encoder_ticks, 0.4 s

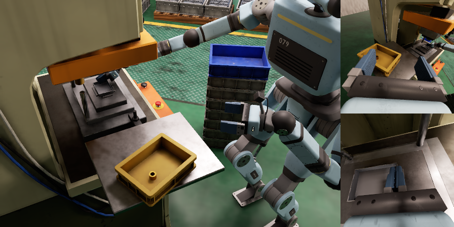R joints 43 44 -34 35 -71 20 -58, 776 -729 910, 89 -5 -46, -6 -100 0, 2. L joints 26 18 -10 119 -126 55 -17, 620 179 1255, 71 -70 -7, -70 -71 -6, 94. Torso joints 411. Camera 1164 782 1940, -37 -67 -65, -87 49 0
2533,2548,1666,2444,1235,2271,1384,2,2347,2255,1935,3402,614,2674,1849,94,411

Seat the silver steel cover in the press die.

2533,2548,1653,2448,1221,2256,1388,0,2348,2254,1935,3401,613,2675,1850,94,411
